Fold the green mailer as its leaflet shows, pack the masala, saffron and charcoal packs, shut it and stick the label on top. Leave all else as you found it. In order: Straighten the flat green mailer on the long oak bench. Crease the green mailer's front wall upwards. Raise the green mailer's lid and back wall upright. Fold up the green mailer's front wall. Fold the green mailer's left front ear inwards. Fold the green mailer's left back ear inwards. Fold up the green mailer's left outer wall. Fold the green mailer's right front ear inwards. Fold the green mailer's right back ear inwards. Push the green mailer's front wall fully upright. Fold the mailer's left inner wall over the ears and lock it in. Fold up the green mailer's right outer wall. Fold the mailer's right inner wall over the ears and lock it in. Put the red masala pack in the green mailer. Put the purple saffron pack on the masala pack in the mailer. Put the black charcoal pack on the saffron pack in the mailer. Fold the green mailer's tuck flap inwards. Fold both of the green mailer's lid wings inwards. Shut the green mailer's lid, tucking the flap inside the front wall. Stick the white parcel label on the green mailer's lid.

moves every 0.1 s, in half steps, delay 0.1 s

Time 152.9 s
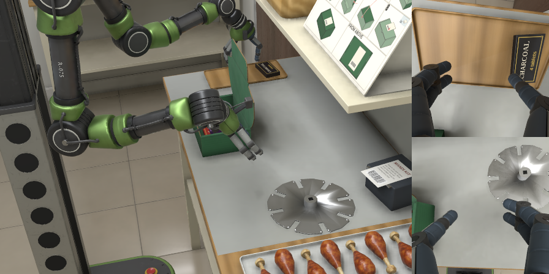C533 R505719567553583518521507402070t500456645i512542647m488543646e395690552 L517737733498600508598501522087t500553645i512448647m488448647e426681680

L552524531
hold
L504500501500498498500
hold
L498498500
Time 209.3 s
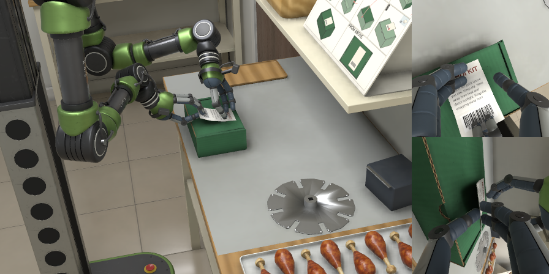C533 R471728630592536516535407506000t500493645i512506646m488506646e403689539 L492728627529593478469488406040t500529645i512472647m488472647e396691664

L498528500
L498532500m500499501
L496530497498500502500
Lm500496504
Lm500495505
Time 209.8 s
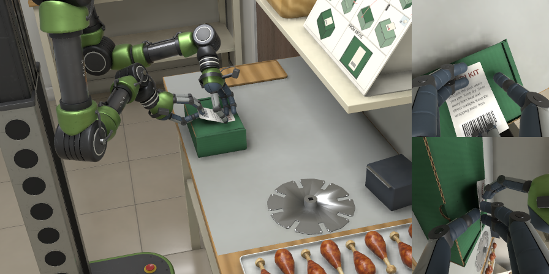C533 R471728630592536516535407506000t500493645i512506646m488506646e403689539 L493731627530593479469489406038t500529645i512472647m488475643e396690664

Lm500494506
Lm500493506
Lm500492507
Rt500504498i500498499m500497498 Lm500491507
Rt500501500i500499500m500499500 Lm500490508
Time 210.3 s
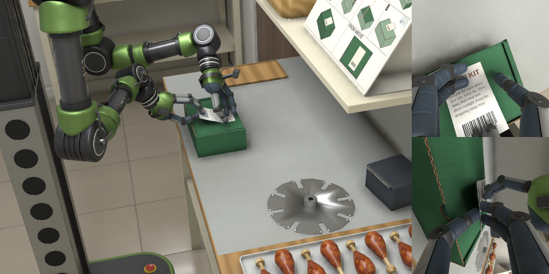C533 R471728630592536516535407506000t500493645i512506646m488506646e403689539 L493731627530593479469489406038t500529645i512472647m488476643e396691664

Rt500498500i500502500m500502500
Rt500497500i500503500m500503500 Lm500488507
Rt500496500i500504500m500504500
Rt500494500i500507500m500508500 Lm500487506
Rt500494500 Lm500486506
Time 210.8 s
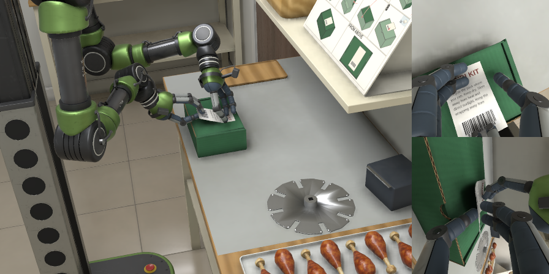C533 R471728630592536516535407506004t500488645i512510646m488509646e403689539 L493730627530593480469489405038t500529645i512472647m488475645e396691663

Rt500493500 Lm500485506
hold
Rt500494500 Lm500484506
R500504498499500506500
R500504498497500518500t500494501 Lm500483506
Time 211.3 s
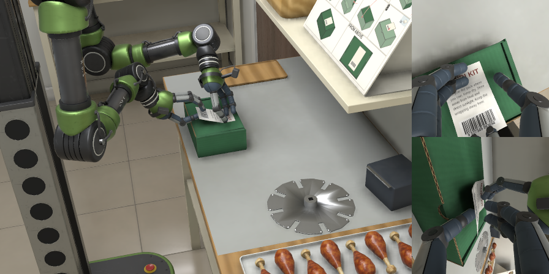C533 R471728630592536516535407506013t500485645i512514646m488515646e403689540 L492730627530593480469489405038t500529645i512472647m488475646e396690663

R502504498496500528500
R504504499494500536500
R504504499494500539500t500496501 Lm500482505
R502504498494500538500
R502504500494500536500t500498501 Lm500481505
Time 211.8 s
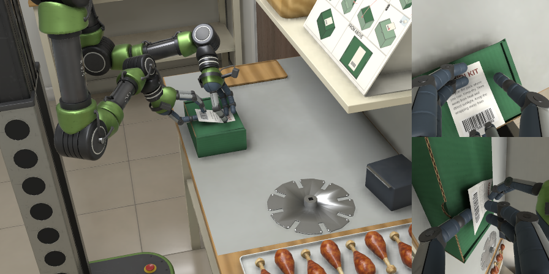C533 R471729630584553515552415509017t500481645i512514646m488515646e403690543 L492730627530593480469489405038t500529645i512472647m488475646e396691663

R498502500495500534500t500499500 Lm500480505
R498502500494500525500t500500501
R500500498497500516500t500502500 Lm500479505
Rt500504499
R504500501500500502500 Lm500479505
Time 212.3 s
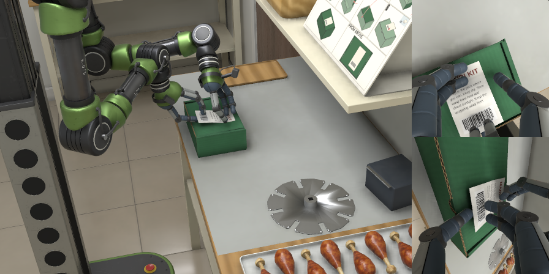C533 R470729630570570512569429512017t500481646i512514646m488515646e405691550 L492730627530593480469489405039t500529645i512472647m488474646e396691663

hold
Rt500501500 Lm500478505
hold
hold
R504502499 Lm500477504
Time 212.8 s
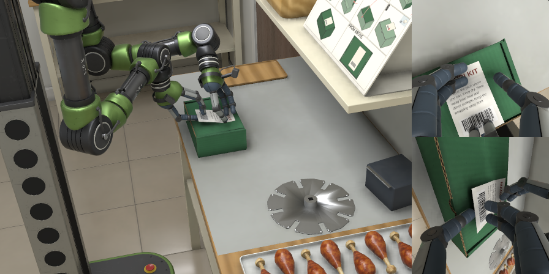C533 R470729630570571512570429512014t500483645i512514646m488515646e405691550 L492730627530593480469489405039t500529645i512472647m488474646e396691663

R506504499
hold
Lm500477504
hold
hold
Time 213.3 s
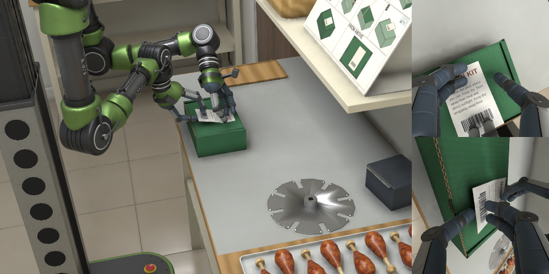C533 R471730630570571512570429512014t500484645i512514646m488515646e405691550 L492730626530593480469489405039t500529645i512472647m488473646e396691663

R500500500499500506500
R496500499498500512500 Lm500477504
R492500499
R488502496
R483502495500500498500
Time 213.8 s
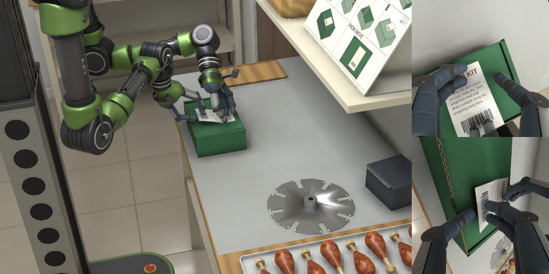C533 R470730630567574512573432512014t500484645i512514646m488515646e405691551 L492730626530593480469489405039t500529645i512472647m488473645e396691663

R477500494501500492500 Lm500477505
R466494495503500480500
R461490494504500472500
R468492495504500476500
R484494497
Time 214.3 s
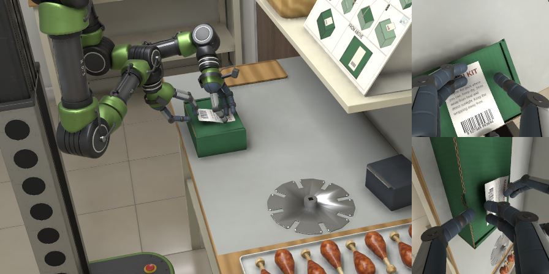C533 R464729629573567512566426512014t500484645i512514646m488515646e403690545 L492730626530593480469489405039t500529645i512472647m488473645e396691663

hold
hold
hold
R489488470502500486500t500496500i500505500m500505500 L496508501
R474476437504500472500t500487500i500514500m500513500 L488488500
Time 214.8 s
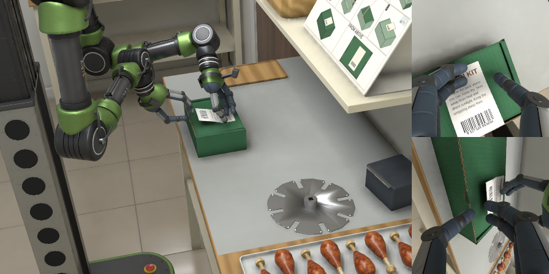C533 R461728628577562513561422510014t500484645i512515646m488515646e403689540 L492730626530593480469489405039t500529645i512472647m488473646e396691663

R469464406506500464500t500479500i500521500m500521500 L466478497
R473458392508500463500t500477500i500524500m500523500 L446476493
R486456386507500469500m500517500 L444490493m500495499
R501456383504500476500 L457510493m500514497
R511458380503500480500 L474528496m500519497
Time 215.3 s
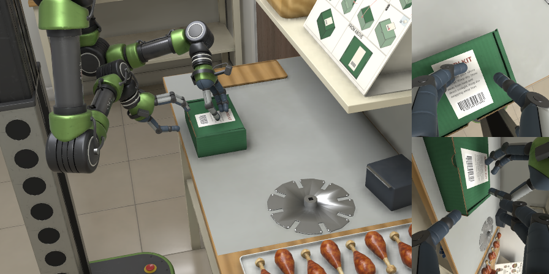C533 R457720610588544515543410507063t500459646i512539647m488539647e402683518 L486727625529593478469487406050t500529645i512472647m488452650e390691664

R516462387503500484500 L490534498m500515497
R511474421t500499500 L496528501m500508498
R507486459 L498518502m500505499
L494502499m500505501
L486486498m500505501
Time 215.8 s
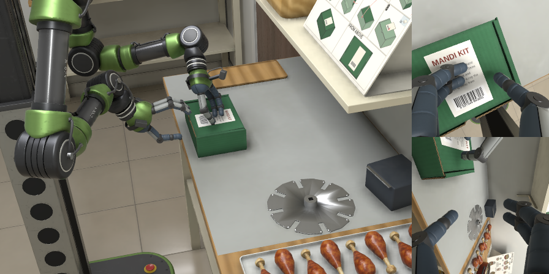C533 R460713590592535516534406505069t500456646i512543646m488543647e393671499 L483730625530593478469488406041t500529645i512472647m488469645e387691665

L466474495
L449470492
L447488491m500499500
L457510493
L476530496
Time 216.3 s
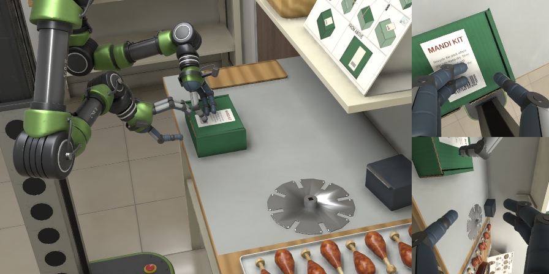C533 R460713590592535516534406505070t500456646i512543646m488543647e393671499 L475727624529593478469487406039t500529645i512472647m488473646e380690666

L490536500
L498530502
L500514502
L498500500m500498502
L498482500
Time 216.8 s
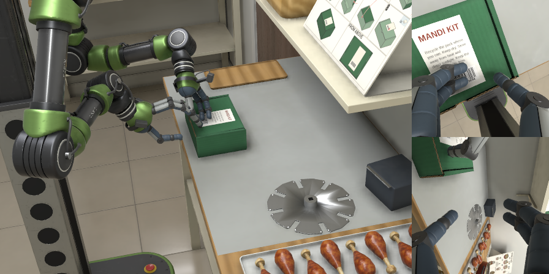C533 R460713590592535516534406506070t500456646i512543646m488543647e393671499 L474731624529593478469487406039t500529645i512472647m488474645e378690666

L498466500m500497502
L497456508
L487460544497496491500
L478470586496490485500m500500499
L473476617495486479500
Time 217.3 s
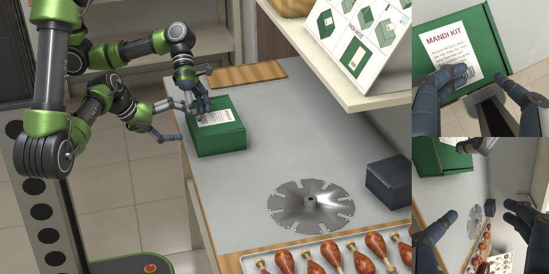C533 R460713590592535516534406505070t500456646i512543646m488543647e393671499 L473724627531592477470487405040t500529645i512472647m488472647e374689665

L473480629495484479500
L485480633497480479500
L496482635501478482500
L509486635502472486500m500500501
L515488634506470491500
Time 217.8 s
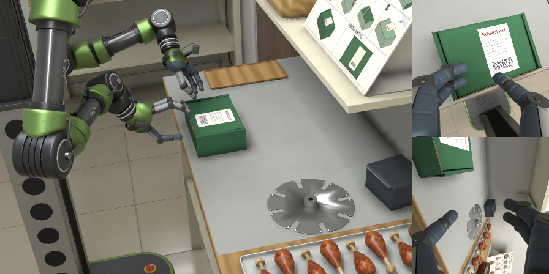C533 R460713590592535516534406505070t500456646i512543646m488543647e393671499 L469720652546586479479487403040t500529645i512472647m488472646e366687657

L513488634505468493500
L509488633507466493500
L505488631507466493500
L504488624505466493500
L504492588505476495500
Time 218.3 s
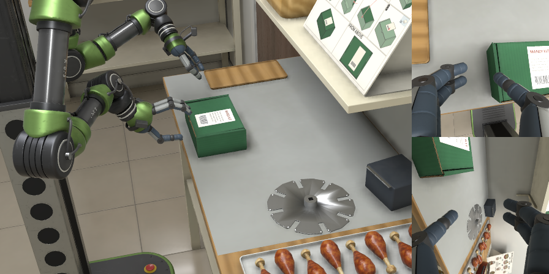C533 R460713590592535516534406505070t500456646i512543646m488543647e393671499 L472717682555583495504491400040t500529645i512472647m488472647e374689652

L503496547
L499498516
hold
hold
hold
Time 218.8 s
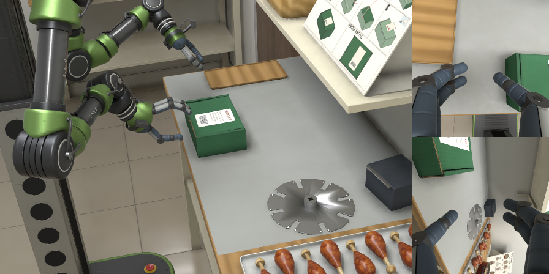C533 R460713590592535516534406505070t500456646i512543646m488543647e393671499 L472716691557582501511493401040t500529645i512472647m488472647e376689652

hold
hold
R496498501
hold
hold
hold
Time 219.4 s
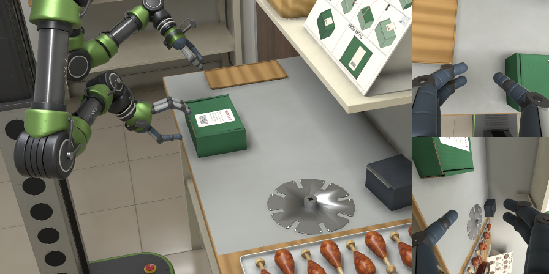C533 R460713590592535516534406505070t500456646i512543646m488543647e394671499 L473716691557582501511493401040t500529645i512472647m488472647e376689652

hold
hold
hold
hold
hold
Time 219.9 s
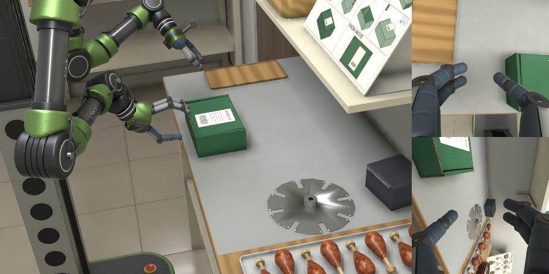C533 R460713590592535516534406505070t500456646i512543646m488543647e394671499 L473716691557582501511493401040t500529645i512472647m488472647e376689652

hold
hold
hold
hold
hold
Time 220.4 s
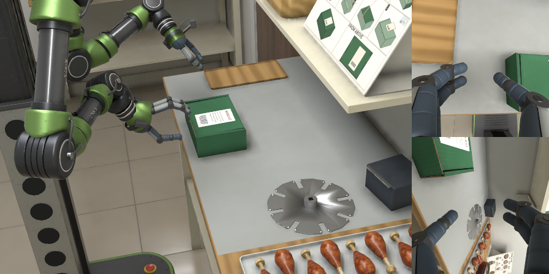C533 R460713590592535516534406505070t500456646i512543646m488543647e394671499 L473716691557582501511493401040t500529645i512472647m488472647e376689652

done
